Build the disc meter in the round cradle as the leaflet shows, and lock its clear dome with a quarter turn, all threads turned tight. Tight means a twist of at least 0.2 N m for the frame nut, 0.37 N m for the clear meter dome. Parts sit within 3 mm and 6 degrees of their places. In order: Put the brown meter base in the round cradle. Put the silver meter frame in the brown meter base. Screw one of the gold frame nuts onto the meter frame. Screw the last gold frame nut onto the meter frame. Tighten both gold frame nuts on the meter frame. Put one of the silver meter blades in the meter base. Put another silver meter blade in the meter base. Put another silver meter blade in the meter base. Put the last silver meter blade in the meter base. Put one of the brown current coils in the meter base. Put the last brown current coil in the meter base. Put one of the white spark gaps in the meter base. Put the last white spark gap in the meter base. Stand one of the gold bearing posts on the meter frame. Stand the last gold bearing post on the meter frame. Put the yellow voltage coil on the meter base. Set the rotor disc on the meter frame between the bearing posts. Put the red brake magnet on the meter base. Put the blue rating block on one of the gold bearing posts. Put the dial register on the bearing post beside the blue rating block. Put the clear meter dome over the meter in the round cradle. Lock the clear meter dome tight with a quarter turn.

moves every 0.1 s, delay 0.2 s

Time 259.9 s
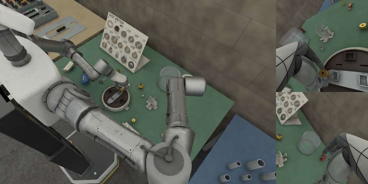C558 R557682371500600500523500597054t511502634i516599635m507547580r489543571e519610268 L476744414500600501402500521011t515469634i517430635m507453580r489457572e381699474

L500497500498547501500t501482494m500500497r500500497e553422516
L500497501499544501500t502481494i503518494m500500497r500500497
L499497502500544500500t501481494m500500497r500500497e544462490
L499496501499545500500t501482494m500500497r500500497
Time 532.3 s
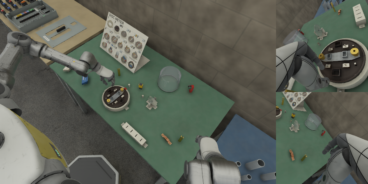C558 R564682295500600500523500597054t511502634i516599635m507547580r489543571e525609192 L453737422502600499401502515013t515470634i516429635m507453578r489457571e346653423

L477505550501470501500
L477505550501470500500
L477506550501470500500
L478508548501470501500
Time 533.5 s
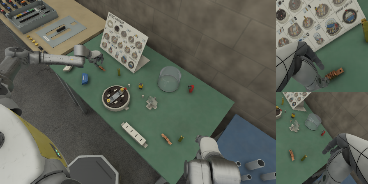C558 R564682295500600500523500597054t511502634i516599635m507547580r489543571e525610192 L429748475500600500437499422013t515470634i516429635m507453580r489457571e338670416

hold
hold
L500500499
L501500499
hold
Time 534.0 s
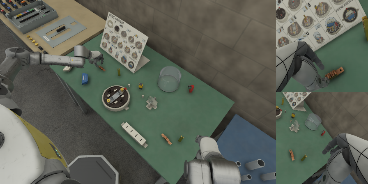C558 R564682295500600500523500597054t511502634i516599635m507547580r489543571e525610192 L429749475499600500437500422013t515470634i516429635m507453580r489457571e338671415

hold
L499500499
L501505498
L503510496
L502513496
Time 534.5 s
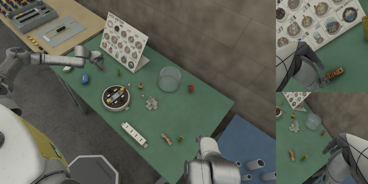C558 R564682295500600500523500597054t511502634i516599635m507547580r489543571e525610192 L430749475499600500437500422013t515470634i516429635m507453580r489457571e338671415

L500512498t500499500i500502500
L499507499t501496500i501505500
L499502500
L499500500t500496500i500505500
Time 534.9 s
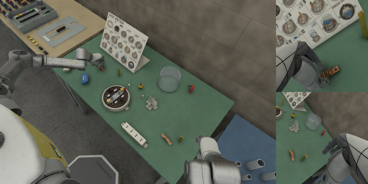C558 R564682295500600500523500597054t511502634i516599635m507547580r489543571e525610192 L431754474499600500437500422012t515470634i516430635m507453580r489457571e340675414

L499500499t500497500i500505500
L499501499t500499500i500505500
Lt500497499i501504498
Lt501490497i502510496m500500498r500500497
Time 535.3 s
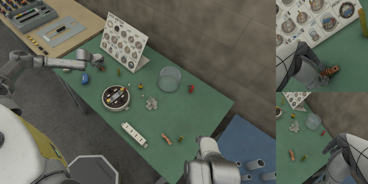C558 R564682295500600500523500597054t511502634i516599635m507547580r489543571e525610192 L431755474499600500437500422006t516466634i517435636m507453580r489457571e340675414

L499498499t502483495i503515494m500500496
L499491499t501483495r500500497
L499486500t501484495i502515495m500500497r500500497
L499489500t501484495m500500497r500500497
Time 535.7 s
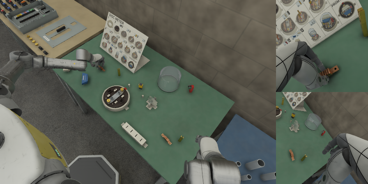C558 R564682295500600500523500597054t511502634i516599635m507547580r489543571e525610192 L431755474499600500437500422004t516465634i518437635m507453578r489457569e340676414

Lt501484495i502516494m500500497r500500497
Lt501484495m500500497r500499497
L500499499t501484495m500500497r500499497
L500498498t501484495m500500497r500499497
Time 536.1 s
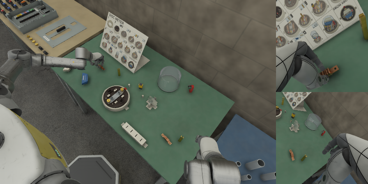C558 R564682295500600500523500597054t511502634i516599635m507547580r489543571e525610192 L430752474499600500438500422004t516464634i517437635m507453574r489457566e339674415

L503496490500502499500t501484495m500500497r500499497
L507494481500507499500t501484495m500499497
L512491471500516500500t501484495r500499499
L515489464500525500500t501484495r500498499
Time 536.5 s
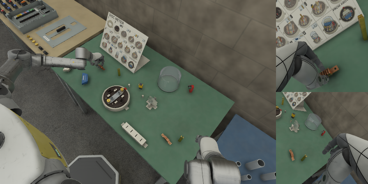C558 R564682295500600500523500597054t511502634i516599635m507547580r489543571e525610192 L431751472500600500437500423004t516465634i517437635m507453570r489455562e339673414

L516488460500531500500t501484495
L517488458500533500500t501484495e506470513
L518487459500534500500t501484495
L517487459499534500500t501484495
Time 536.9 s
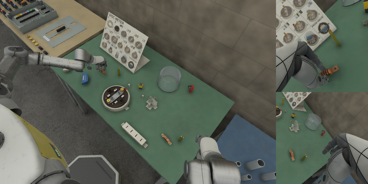C558 R564682295500600500523500597054t511502634i516599635m507547580r489543571e525610192 L437747458500600501415500448004t516465634i517437635m507452568r489453560e337668416

L517488458499534500500t501484495
L517488458500533500500t501484495
L518488457500533500500t501484495
L518488457499534500500t501484495
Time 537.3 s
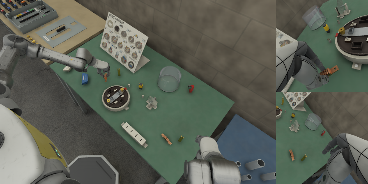C558 R564682295500600500523500597054t511502634i516599635m507547580r489543571e525610192 L445743440500600501400501495004t516465634i517437635m507452568r489453560e342654422

L517490458499533501500t501484495
L516493461499530501500t501484495
L514496467499524500500t501484495
L511499473499517500500t501484495
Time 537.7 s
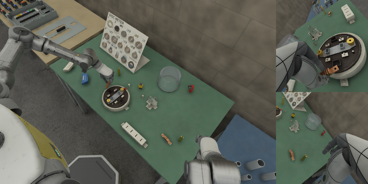C558 R564682295500600500523500597054t511502634i516599635m507547580r489543571e525609192 L453739423501600502409500542004t516465634i517437635m507452568r489453560e354646426

L507504481500510500500t501484495
L504507488500505500500t501484495
L501505494t501484495
Lt501484495
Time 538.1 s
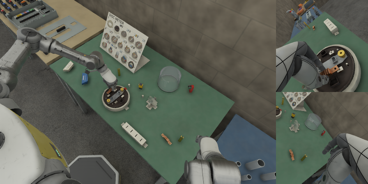C558 R564682295500600500523500597054t511502634i516599635m507547580r489543571e525609192 L458739411501600501424500565004t516465634i517437635m507452568r489453560e362649426

Lt501484495
Lt501484495
Lt501484495
Lt501484495
L498499500t501484495
Lt501484495
L498499500t501484495
Lt501484495
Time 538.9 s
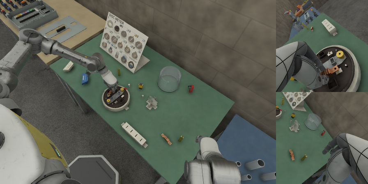C558 R564682295500600500523500597054t511502634i516599635m507547580r489543571e525609192 L459740410501600501425500566004t516465634i517437635m507452568r489453560e363650426

Lt501484495
Lt501484495
Lt501484495
L498501499t501484495
L498503499t501484495
L499504500t501484495
L499504500t501484495
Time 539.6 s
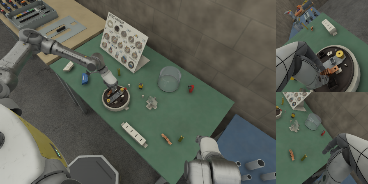C558 R564682295500600500523500597054t511502634i516599635m507547580r489543571e525609192 L458741410501600501425500566004t516465634i517437635m507452568r489453560e362650426

L499505499t501484495i503515495
L499505499t501484495
L499505499t501484494
L499503499t501484495
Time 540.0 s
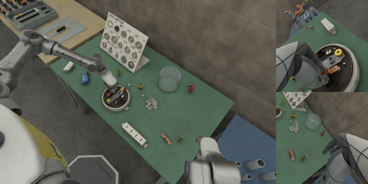C558 R564682295500600500523500597054t511502634i516599635m507547580r489543571e525609192 L458743410501600501425500566004t516465634i517437635m507452568r489453560e363652426

Lt501484495
L498500500t501485495i501516494
Lt501484495
Lt501484495
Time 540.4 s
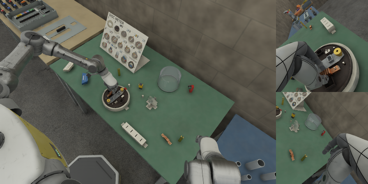C558 R564682295500600500523500597054t511502634i516599635m507547580r489543571e525609192 L458744410501600501425500566004t516464634i518436636m507452568r489453560e363653425

Lt501484495
Lt500492498i501508498
Lt500500499i500501500
Lt500501500i500499500
hold
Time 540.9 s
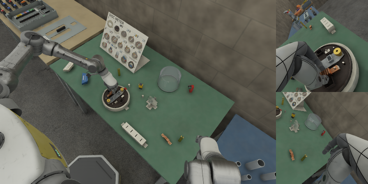C558 R564682295500600500523500597054t511502634i516599635m507547580r489543571e525609192 L458745410501600501425500566005t516465634i517436636m507452568r489453560e363653425

Lt500501500i500499500
Li500499500
Lt499504500i499496500
Lt499503500
Lt500502500i500496500m500500502r500501503
Li500498500m500501505r500501505
